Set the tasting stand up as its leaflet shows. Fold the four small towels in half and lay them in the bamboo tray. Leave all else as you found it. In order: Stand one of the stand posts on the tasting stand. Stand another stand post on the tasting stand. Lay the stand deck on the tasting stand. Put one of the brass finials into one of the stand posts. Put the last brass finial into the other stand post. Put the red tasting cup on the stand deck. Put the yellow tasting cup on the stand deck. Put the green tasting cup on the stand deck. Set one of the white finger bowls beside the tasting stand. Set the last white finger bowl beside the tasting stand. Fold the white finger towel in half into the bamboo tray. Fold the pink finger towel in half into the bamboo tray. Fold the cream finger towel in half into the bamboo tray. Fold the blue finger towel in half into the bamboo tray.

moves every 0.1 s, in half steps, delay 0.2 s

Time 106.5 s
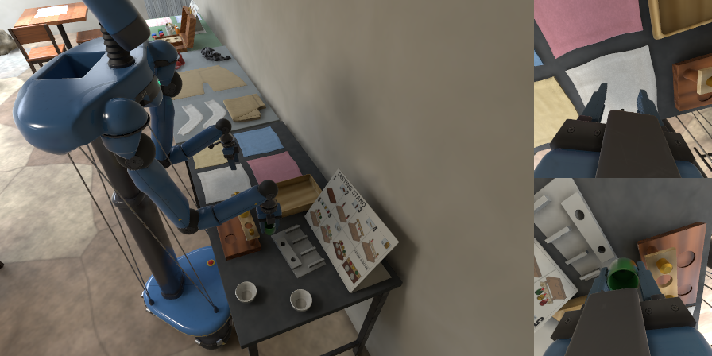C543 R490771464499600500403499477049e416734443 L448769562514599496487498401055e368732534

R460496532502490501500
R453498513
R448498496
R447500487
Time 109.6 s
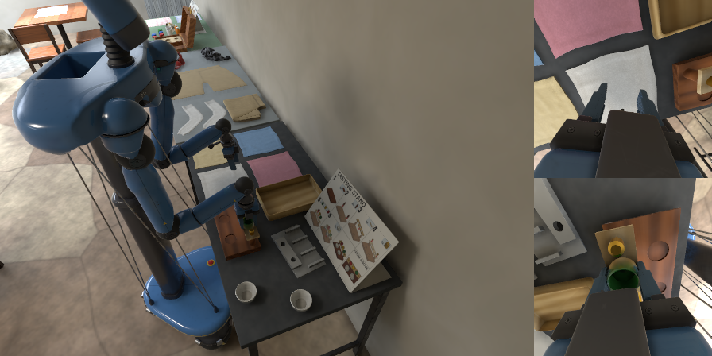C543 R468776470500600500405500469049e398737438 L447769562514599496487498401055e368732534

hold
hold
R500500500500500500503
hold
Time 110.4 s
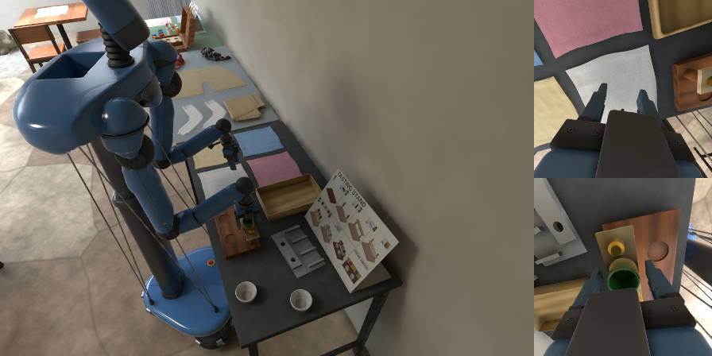C543 R468775469500600500405499469076e398737438 L447769562514599496487498401055e368732534

R506474483
R505482487
R503490492
hold
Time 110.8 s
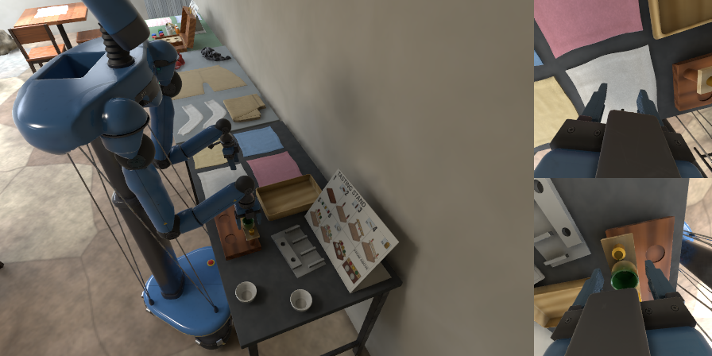C543 R469770466500600500405500468076e399737438 L447769562514599496487498401055e368732534

R503500499501500498500
hold
hold
R503500486
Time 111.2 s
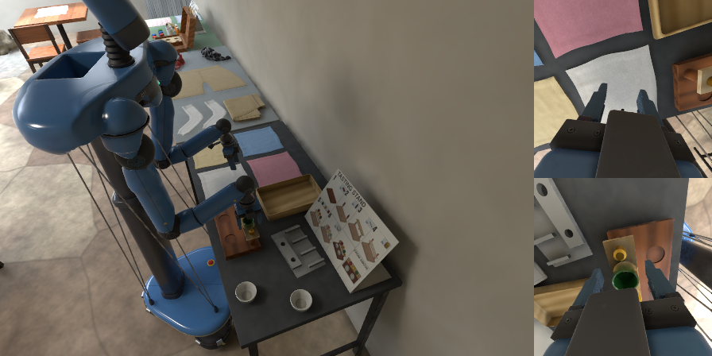C543 R470770465500600500405500469076e399737438 L447769562514599496487498401055e368732534

R508498471
R517498449
R523500432500498500500
R519502430500492500500
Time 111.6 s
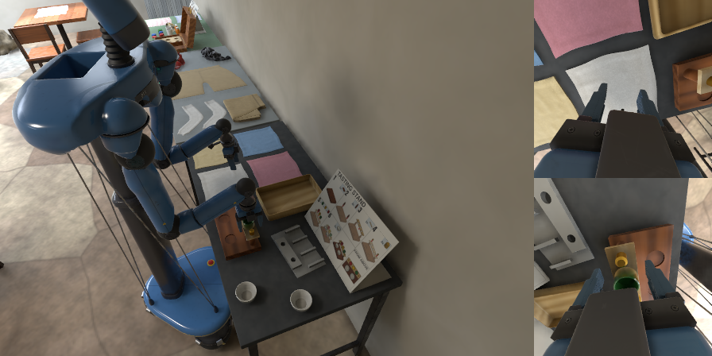C543 R472770459500600500405500468076e399737438 L447769562514599496487498401055e368732534

R513502436497484501503
R504504448497474501500
R496506458498468499504
R493508461498466499500
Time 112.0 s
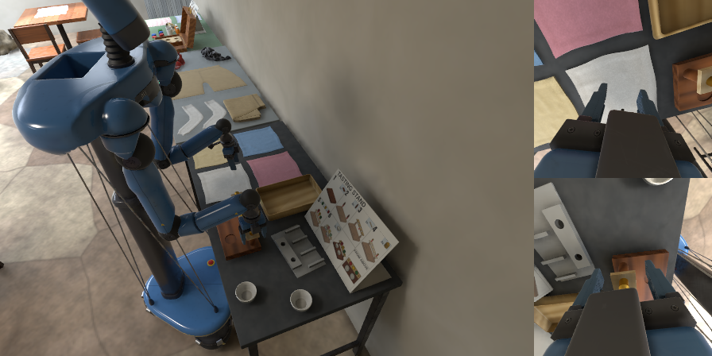C543 R475771445499600500410500457077e400737437 L448769561514599496487498401055e368732534

R492508463500464500500
R492510463500464500500
R494510464500464500503
R494510464500464500500
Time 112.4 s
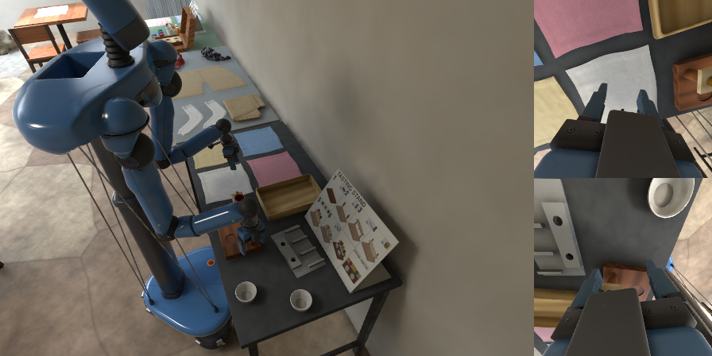C543 R473773436500600500425500434080e397737437 L447769562514599496487498401055e368732534

R492508463498464499500
R492508463498466499500
R494510464500466500503
R495510462500464500500
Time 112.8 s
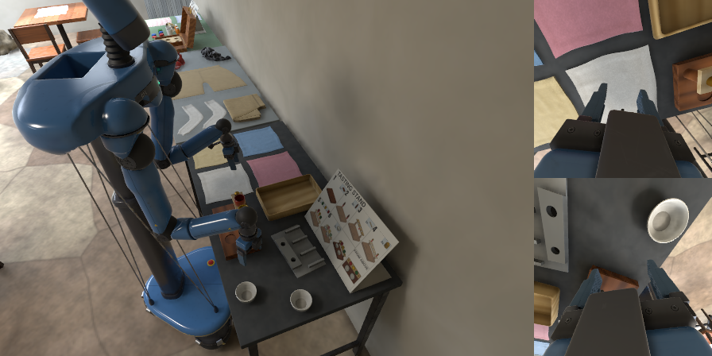C543 R472775428500600500446500416083e395737437 L448769562514599496487498401055e368732534

R493508461498464499500
R492510463497464501500
R494510464499464502503
R494508464500464500500
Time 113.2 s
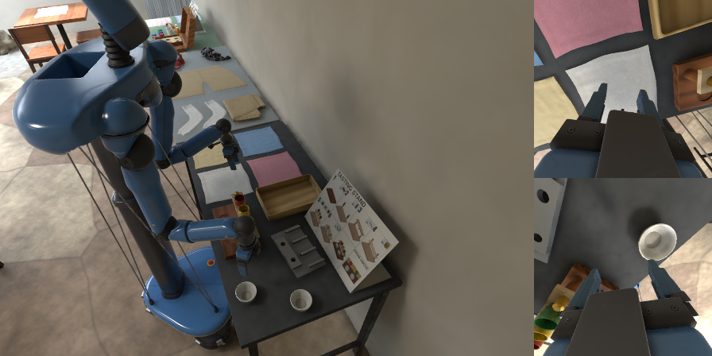C543 R470777419500600500471500404086e395737437 L447769562514599496487498401055e368732534

R494508464498466499500
R492510463498466499500
R492510463500464500504
R492510463500464500500
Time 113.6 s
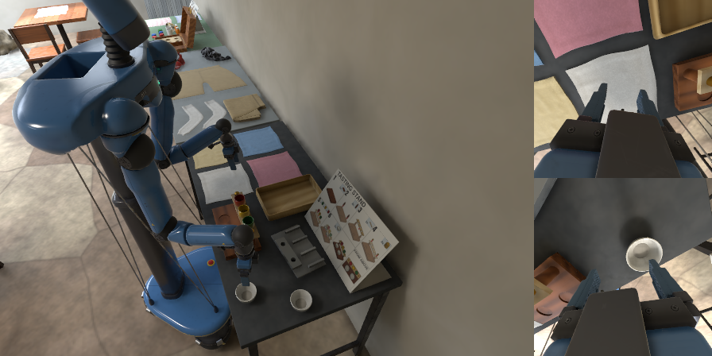C543 R469779411500600500499500400089e395737437 L447769562514599496487498401055e368732534

R494510464500466500500
R495514468500470500500
R496518475498476499500
R498524487498486499500
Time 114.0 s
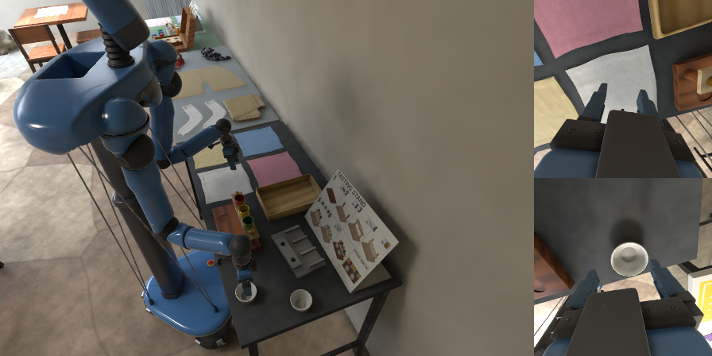C543 R468782403500600500525500403093e396737436 L447769562514599496487498401055e368732534

R499530496
R500524500
R498514499
R498508499
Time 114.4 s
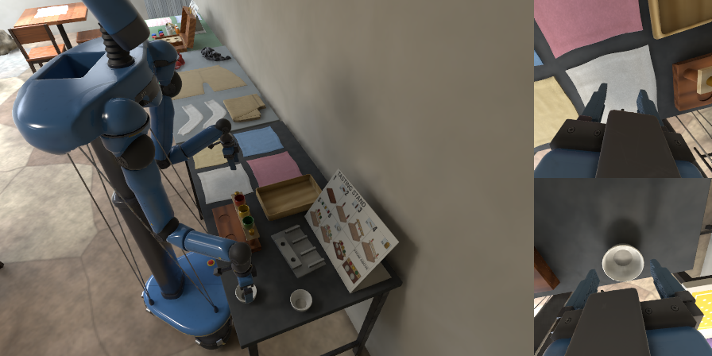C543 R468788401500600500531500405093e396737436 L447769562514599496487498401055e368732534

R500502500
hold
hold
hold
R500504500
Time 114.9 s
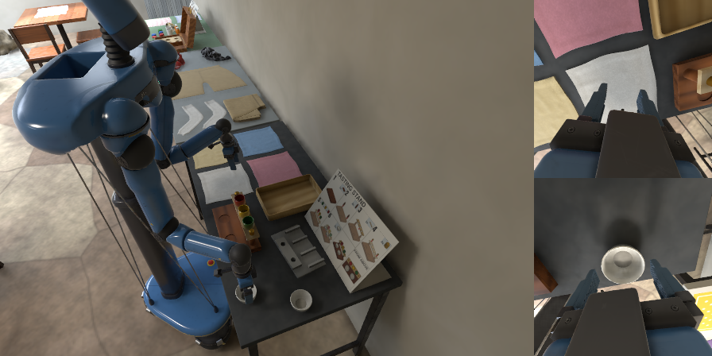C543 R468789401500600500531500405093e396737436 L447769562514599496487498401055e368732534

R500510500
R500518500
R500524500
R501526503
R501526503
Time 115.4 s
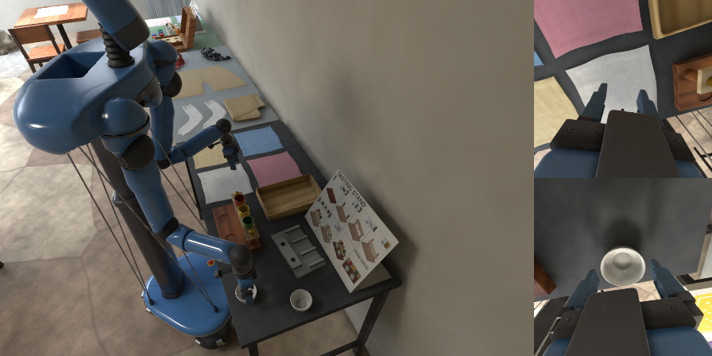C543 R468792401500600500530500405093e396737436 L447769562514599496487498401055e368732534

R500520500
R500512500
hold
hold
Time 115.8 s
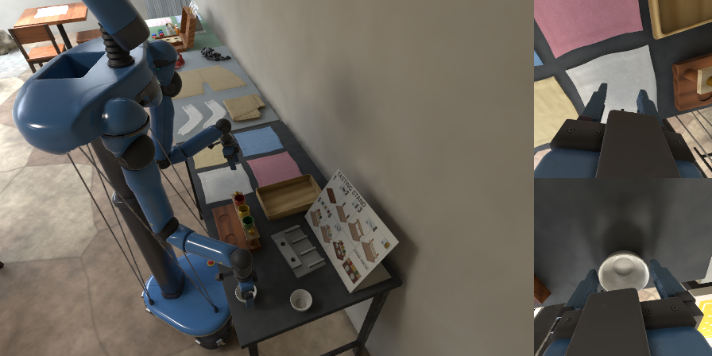C543 R468797402500600500530500405093e396737436 L447769562514599496487498401055e368732534

hold
R500500500500500500495
hold
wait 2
R500500500500500500495
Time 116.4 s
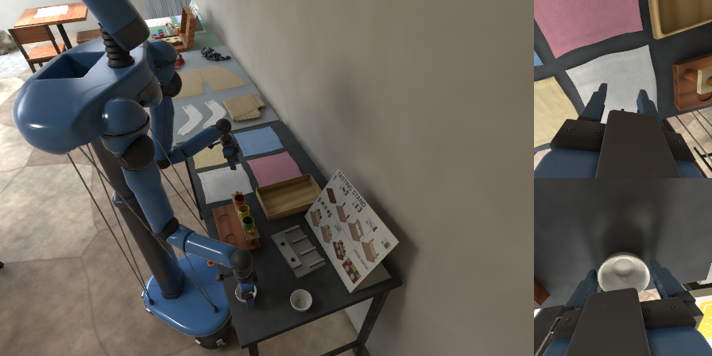C543 R468797402500600500530500405088e396737436 L447769562514599496487498401055e368732534

hold
R500498500500500500495
hold
R500500500500500500495
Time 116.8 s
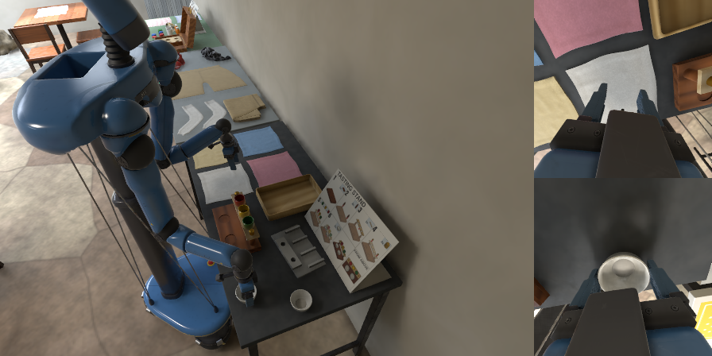C543 R468797402500600500530500405080e396737436 L447769562514599496487498401055e368732534

hold
R500498500500500500495
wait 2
R500492500
R500484500
R497472503
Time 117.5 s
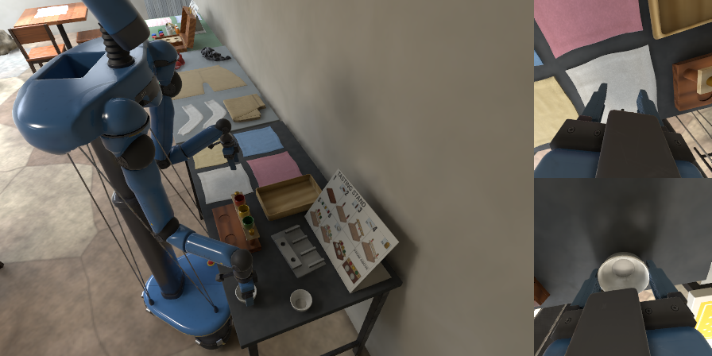C543 R468797402500600500530500405080e396737436 L448769562514599496487498401055e368732534

R494464511
R490466528
R484474550
R478482566
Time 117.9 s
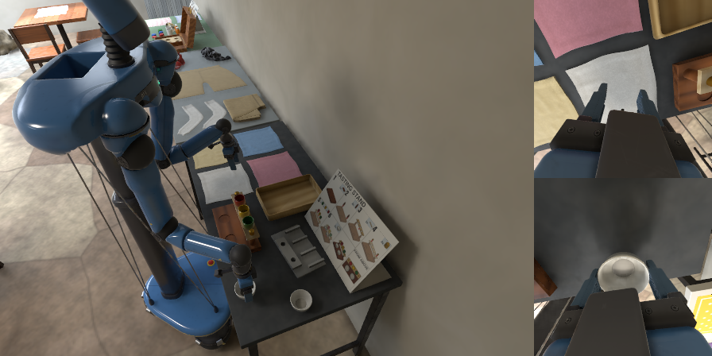C543 R467790405500600500530499405080e394737437 L448769561514599496487498401055e368732534

R471488579
R470490583
R472490583
R472492583
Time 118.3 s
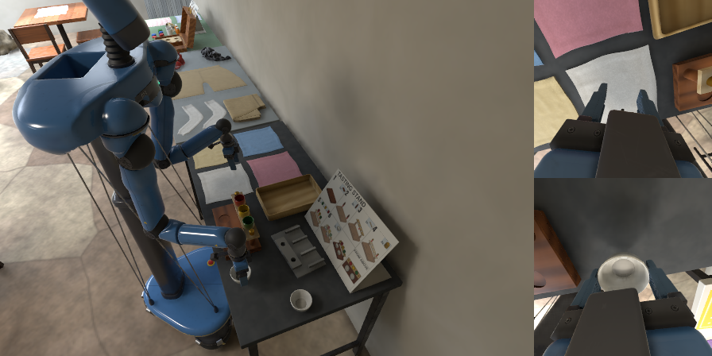C543 R461787421500600499530499405080e383736439 L447769562514599496487498401055e368732534

R472496583
R474498584
R475500585
R474500584
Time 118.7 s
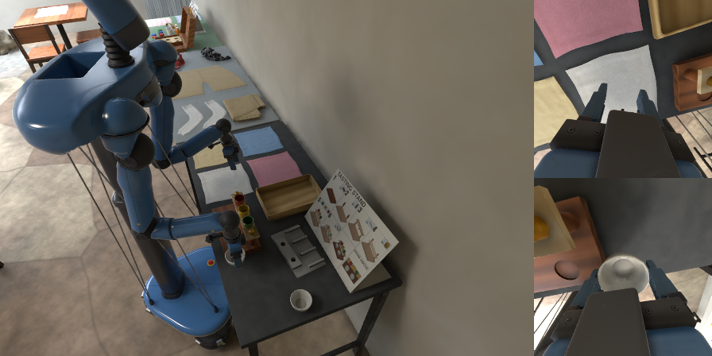C543 R455785440500600499530499405080e375734436 L447769562514599496487498401055e368732534

R475500585
R475500585
R474500584
R473500586
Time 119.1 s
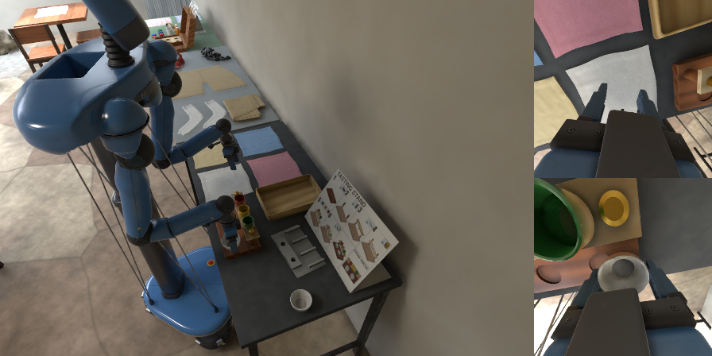C543 R449785459500600499530499405080e375734428 L447769562514599496487498401055e368732534

R475500587
R477500587
R475500585
R477500581
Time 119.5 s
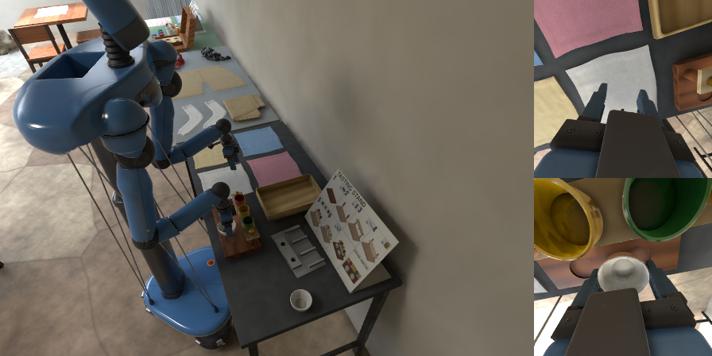C543 R443786477500600499530499405080e382735426 L447769562514599496487498401055e368732534

R479502575
R485506554
R491508531
R496508516
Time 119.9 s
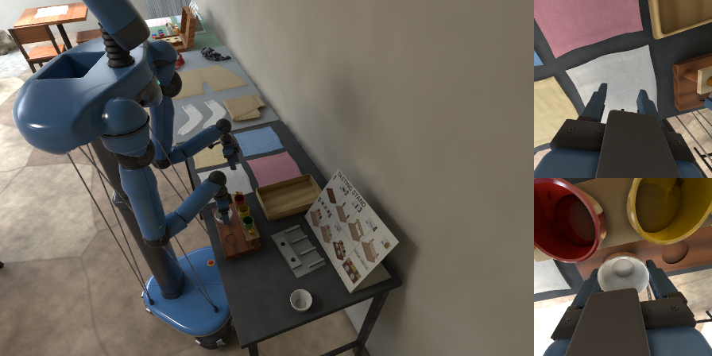C543 R438786493500600499530499405080e390736430 L448769562514599496487498401055e368732534

R501506504
hold
hold
hold
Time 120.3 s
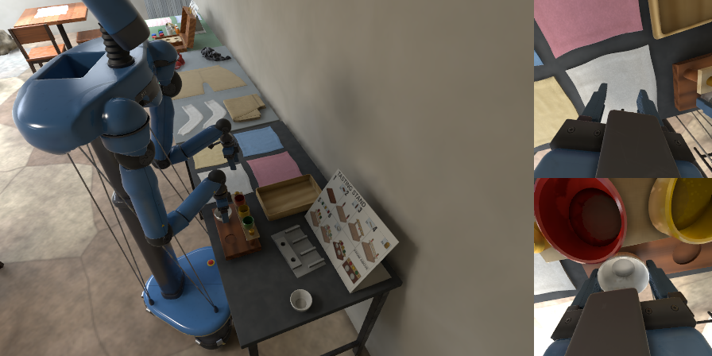C543 R438788495500600500530500405080e390736431 L447769562514599496487498401055e368732534

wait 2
R500502500
R498502499
R498504499
R498508499
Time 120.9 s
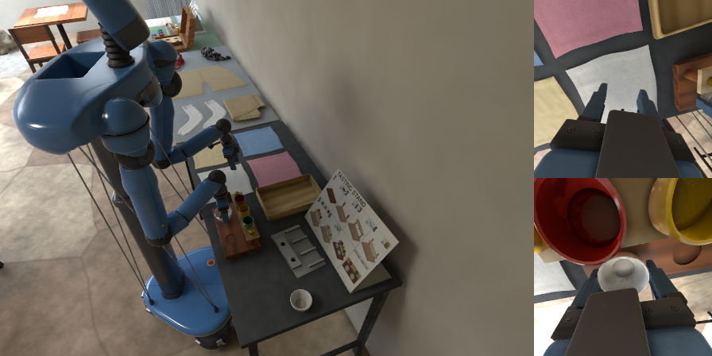C543 R437788495500600500530500405080e390736431 L447769562514599496487498401055e368732534

R500510500
R499510502
R499510502
R500510500
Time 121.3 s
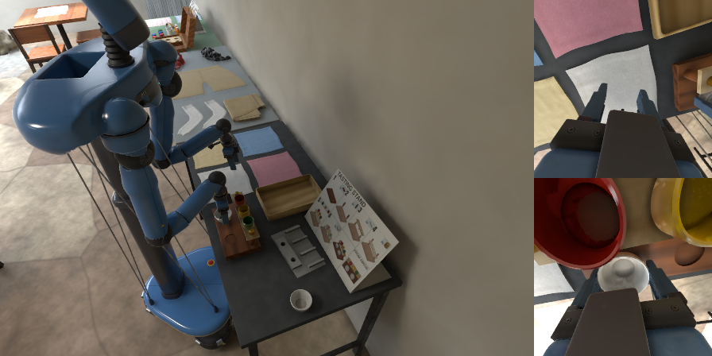C543 R437790495500600500530500405080e390736430 L447769562514599496487498401055e368732534

R500508500
R500506500
hold
hold
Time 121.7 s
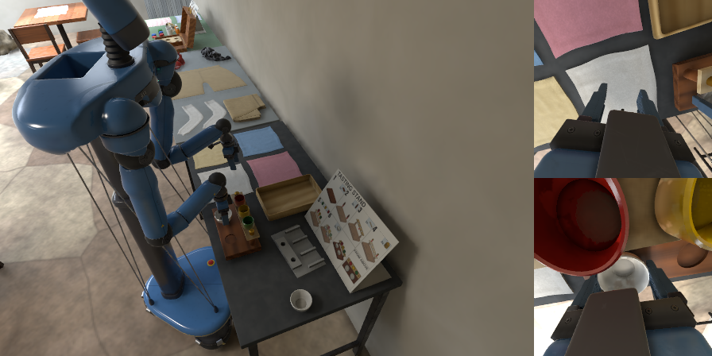C543 R437791495500600500530500405080e390736430 L447769561514599496487498401055e368732534

hold
hold
R500504500
R500502500
R500500500500500500514
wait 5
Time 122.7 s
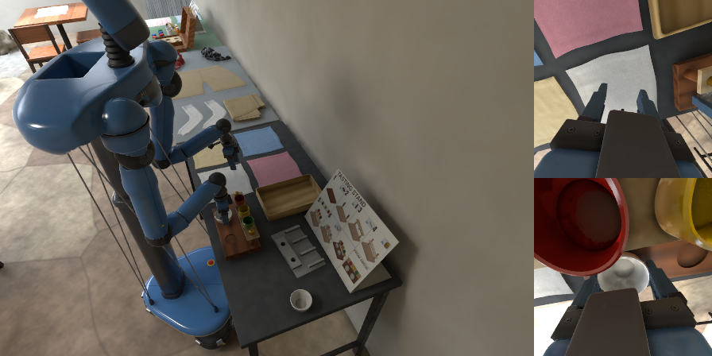C543 R437791495500600500530500405090e390736430 L447769562514599496487498401055e368732534

hold
R500492500
R500484500
R498472499
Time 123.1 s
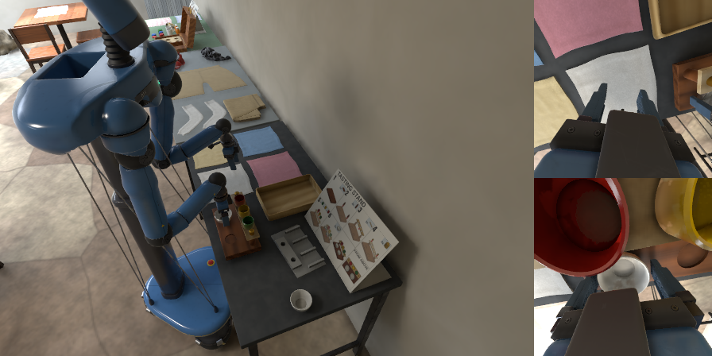C543 R437791495500600500530500405094e390736430 L448769562514599496487498401055e368732534

R498464499
R500470500
R500480500
R500490500
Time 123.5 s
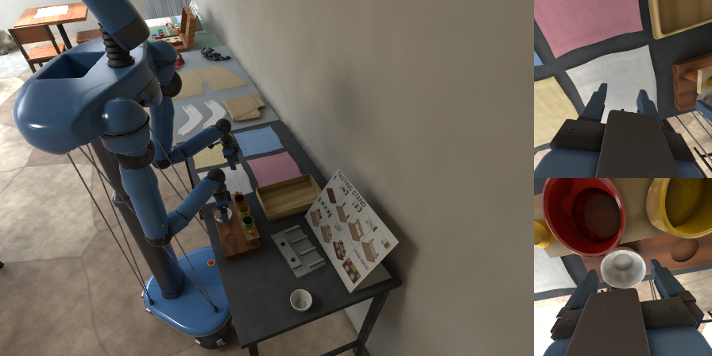C543 R437784495500600500530500405094e390736431 L447769562514599496487498401055e368732534

hold
hold
R505500485
R512498466
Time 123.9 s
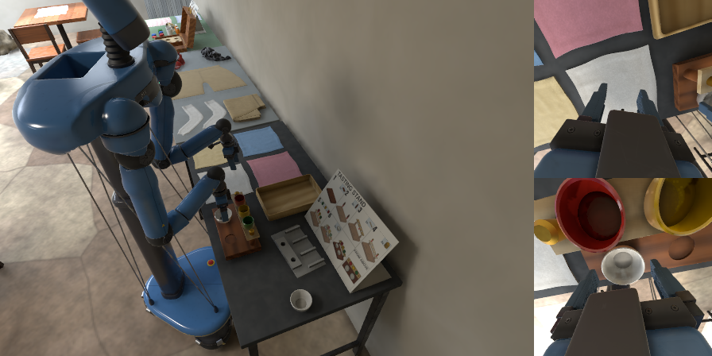C543 R437783495500600500530500405094e391736431 L447769562514599496487498401055e368732534

R520498439
R526498418
R530498407
R531498403
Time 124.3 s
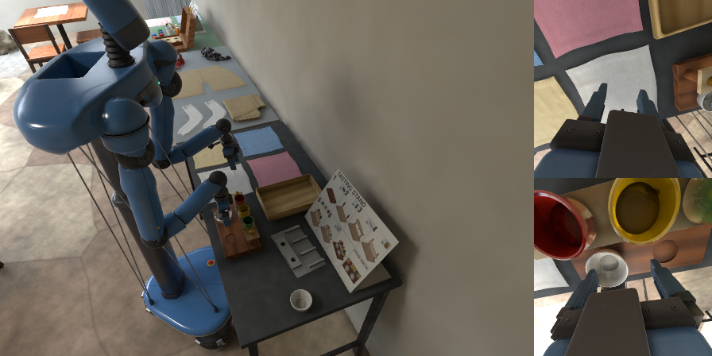C543 R441783482500600500530500405094e385736427 L448769562514599496487498401055e368732534

R531498403
R533498404
R533498404
R534498402
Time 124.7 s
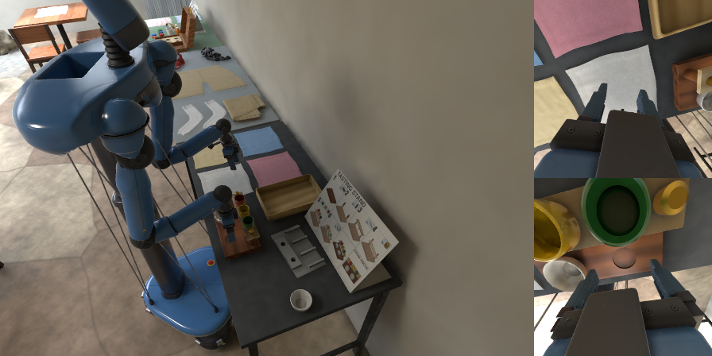C543 R449782461500600501530501405094e376734429 L447769562514599496487498401055e368732534

R535498404
R540500408
R552502417
R565502428
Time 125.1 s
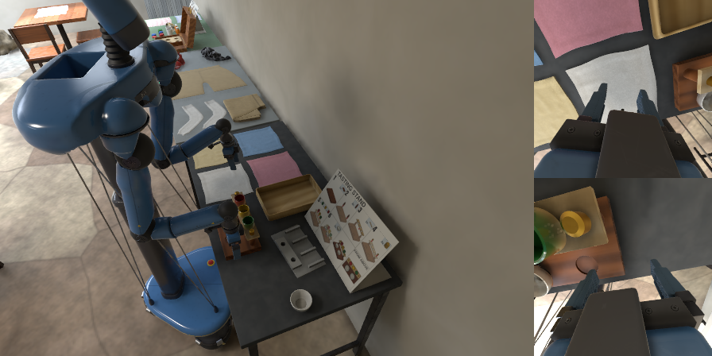C543 R456782440500600501530501405094e378735436 L447769562514599496487498401055e368732534

R574502438
R581502442
R582504445
R582504445
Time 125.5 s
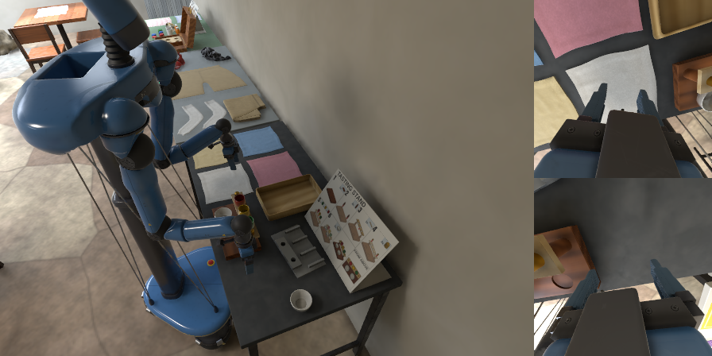C543 R472783425500600500530500405094e394737437 L447769562514599496487498401055e368732534

R580502444
R580502444
R580504444
R579504446
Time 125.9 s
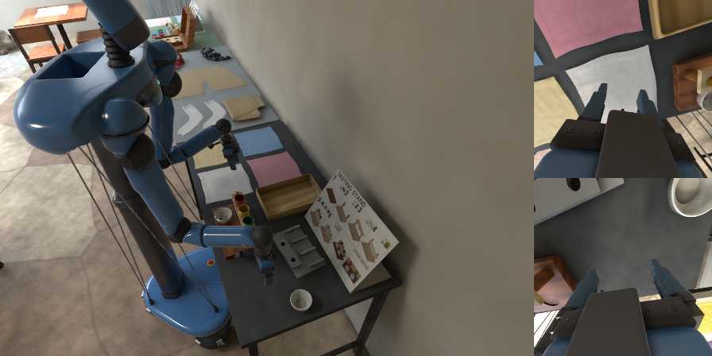C543 R490784413500600500530500405094e413735432 L447769562514599496487498401055e368732534

R579502446
R579502446
R576504449
R568506453
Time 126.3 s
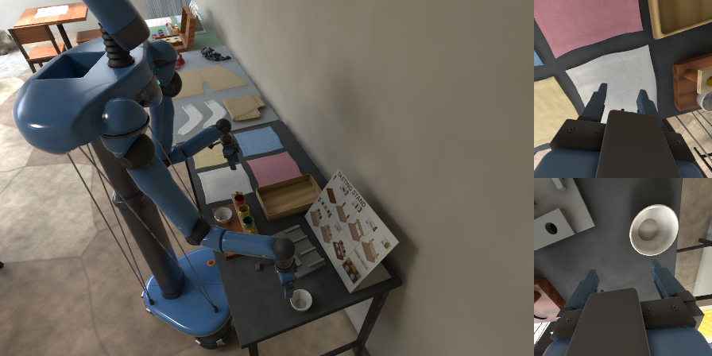C543 R508785401500600500530500405094e432728425 L448769562514599496487498401055e368732534

R549510465
R528514481
R514512492
R503508499
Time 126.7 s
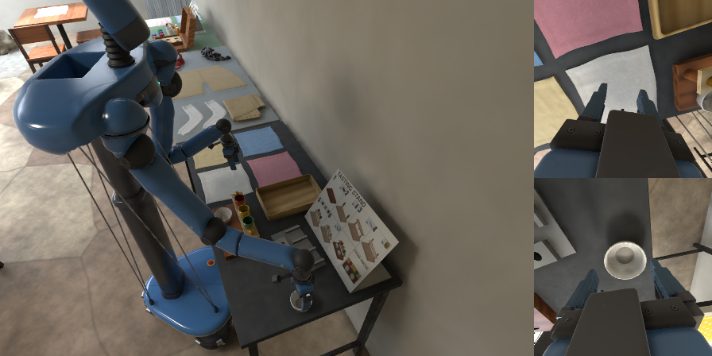C543 R520788393500600500530500405094e445720419 L448769561514599496487498401055e368732534

R499504502
hold
R500500500
hold
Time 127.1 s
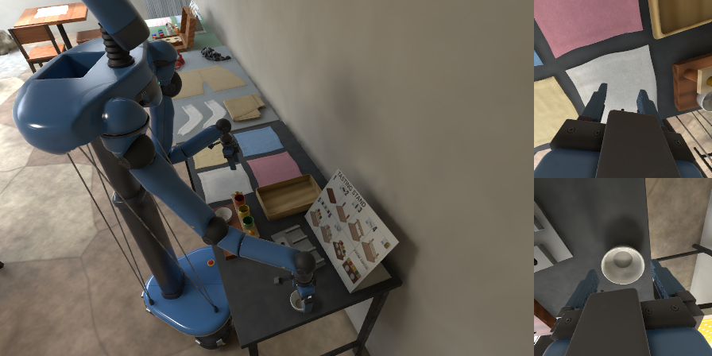C543 R520789393500600500530500405094e445719419 L447769562514599496487498401055e368732534

hold
R500504500
R500510500
R500516500
R500522500
R499528502
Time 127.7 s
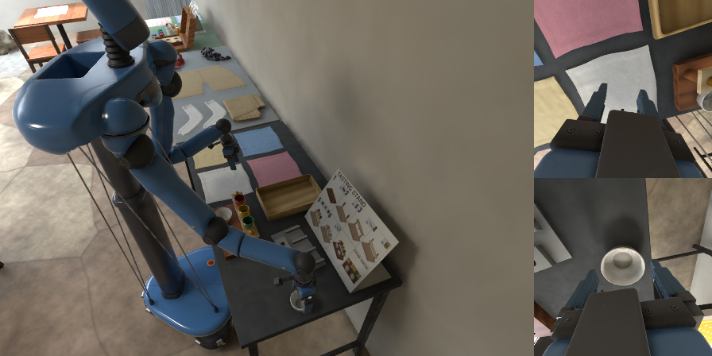C543 R520790392500600500530500405094e446719419 L447769562514599496487498401055e368732534

R499526502
R500518500
R501510498
R500504500
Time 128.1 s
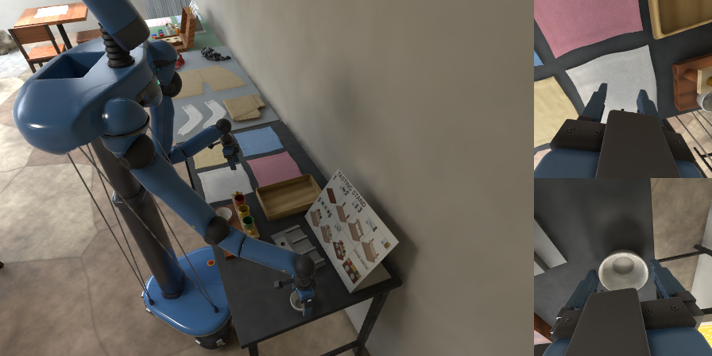C543 R520796393500600500530500405094e447718419 L448769562514599496487498401055e368732534

hold
R500500500
hold
R500500500500500500495
hold
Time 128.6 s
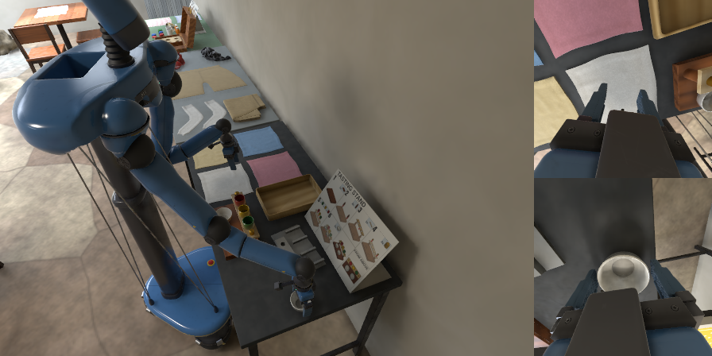C543 R520797393500600500530500405094e447718418 L447769562514599496487498401055e368732534

hold
hold
R500498500500500500495
hold
R500500500500500500495
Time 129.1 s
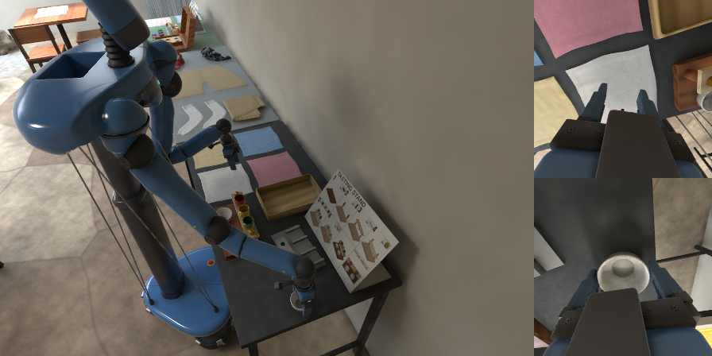C543 R520797393500600500530500405084e447718418 L447769562514599496487498401055e368732534

hold
R500500500500500500495
hold
R500500500500500500495
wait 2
R500492500
R497482501
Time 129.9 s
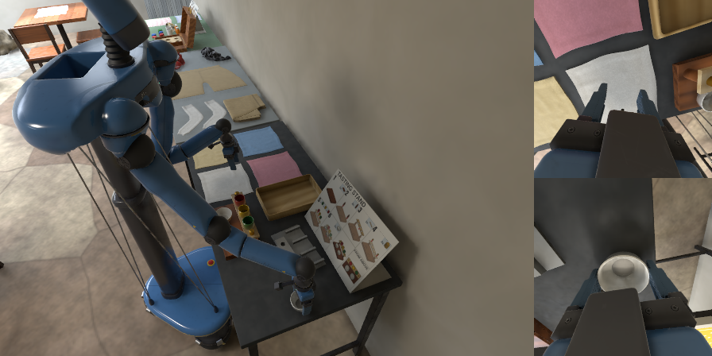C543 R520797393500600500530500405081e447718418 L447769562514599496487498401055e368732534

R492472505
R481468512
R459474524
R442484536
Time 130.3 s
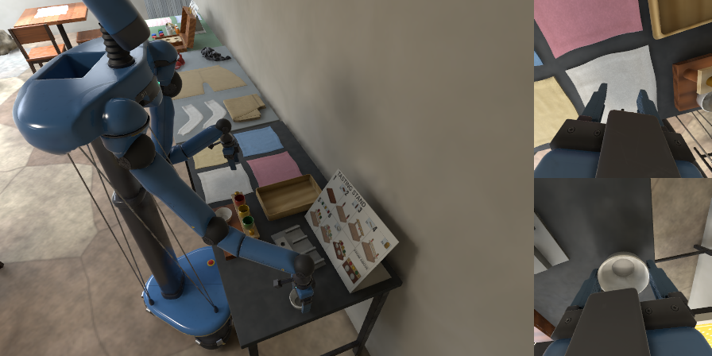C543 R518792394500600500530500405081e443721420 L448769561514599496487498401055e368732534

R430490545
R425492547
R423494547
R423496547
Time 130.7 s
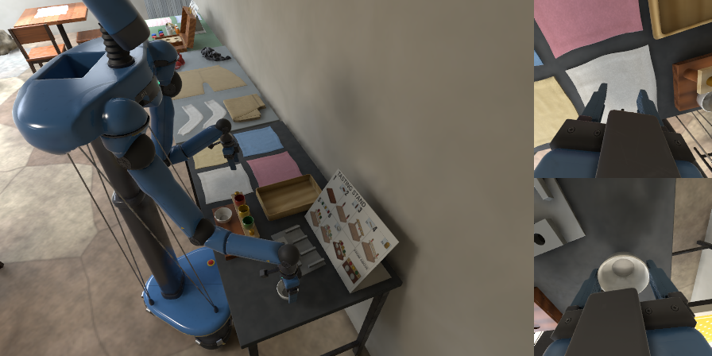C543 R504789403501600499530499405081e427730427 L447769562514599496487498401055e368732534

R425496547
R425494549
R423494548
R425494547
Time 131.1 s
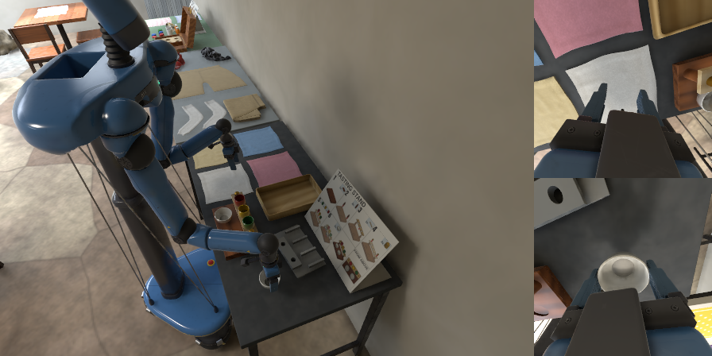C543 R487787414500600499530499405081e409735433 L448769562514599496487498401055e368732534

R425494547
R425494547
R427496548
R432496552
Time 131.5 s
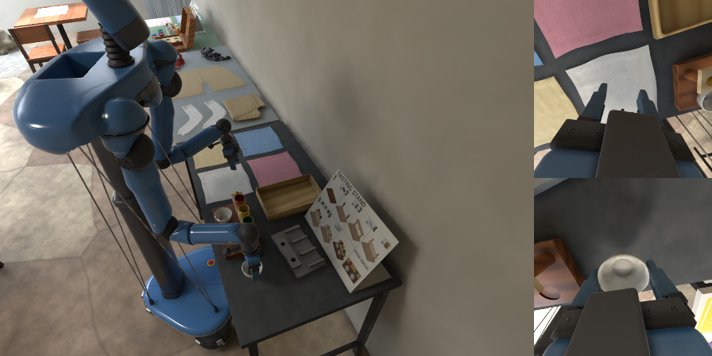C543 R470786424500600499530499405081e391737437 L447769562514599496487498401055e368732534

R445496559
R457498565
R468500571
R474500576
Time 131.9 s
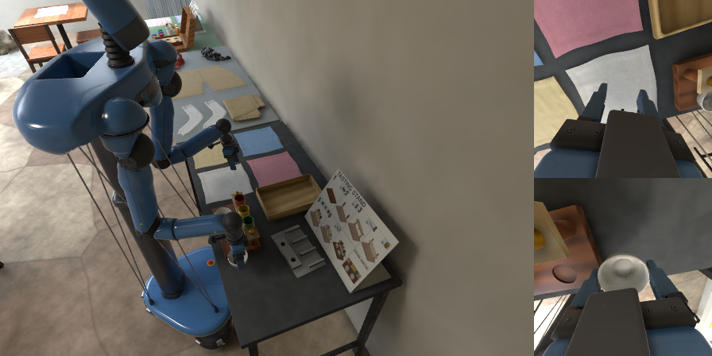C543 R457785437500600499530499405081e377735437 L447769562514599496487498401055e368732534

R476500578
R476500577
R478500573
R480502567
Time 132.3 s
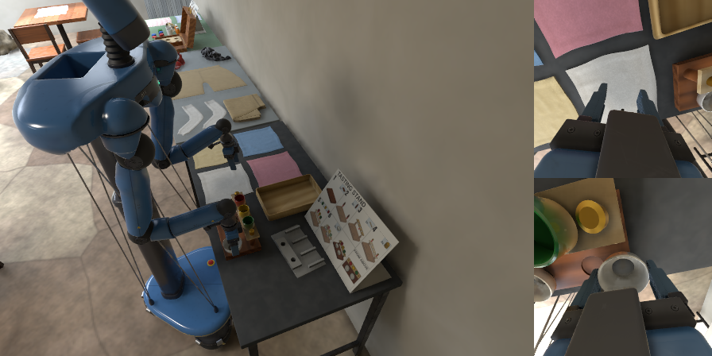C543 R451785454500600499530499405081e375734430 L448769562514599496487498401055e368732534

R487508548
R492510527
R498510512
R501508504
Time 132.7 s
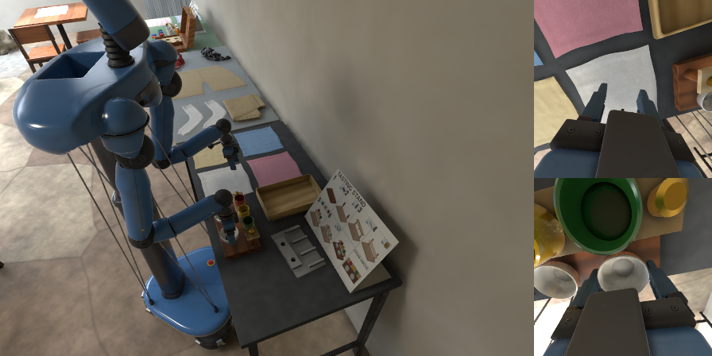C543 R447787465500600499530499405081e377734427 L447769562514599496487498401055e368732534

hold
hold
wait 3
R500500500
R500502500
